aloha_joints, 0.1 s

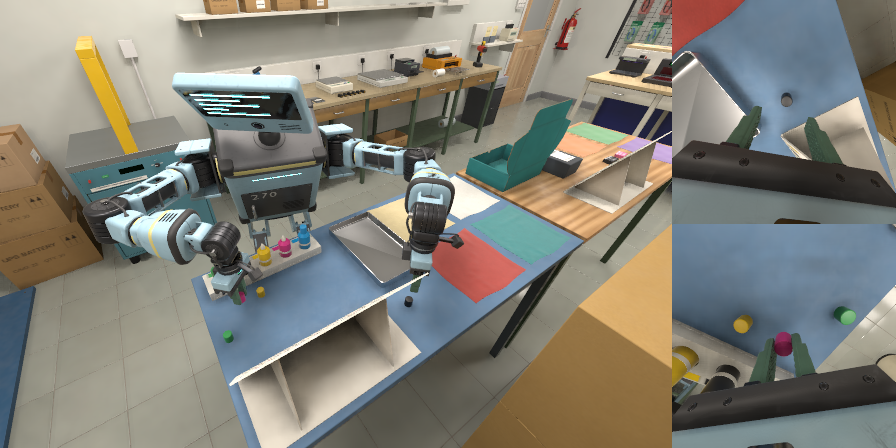R joints 129 38 -95 103 96 -89 5, 509 -171 61, 0 0 -100, 86 -50 0, 22. L joints 132 38 -96 69 -82 94 -88, 629 298 109, 0 0 -100, 87 -49 0, 60. Torso joints 348. Base. Camera 1089 -61 740, -75 22 -63, 29 96 -1
[2.311, 0.657, -1.672, 1.207, -1.436, 1.640, -1.532, 0.55, 2.255, 0.671, -1.661, 1.805, 1.679, -1.545, 0.083, 0.20, 0.348, 0.000, 0.000, 0.000]

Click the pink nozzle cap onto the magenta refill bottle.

[2.313, 0.658, -1.672, 1.208, -1.436, 1.641, -1.532, 0.55, 2.316, 0.653, -1.623, 1.828, 1.745, -1.603, 0.130, 0.00, 0.346, 0.000, 0.000, 0.000]
